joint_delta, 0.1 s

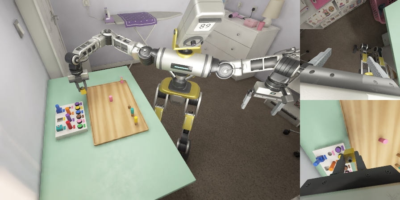R joints 61 110 -67 99 -81 84 -49, 260 -575 142, 0 1 -100, -63 78 1, 29. L joints 20 110 6 120 120 -102 31, 282 372 297, 0 0 -100, 0 -100 0, 110. Torso joints 338. Base. Camera 901 56 781, -71 -21 -67, -30 95 3

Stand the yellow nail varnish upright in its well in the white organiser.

R487392563388455551488471 L499500500500500500500500 B500500500
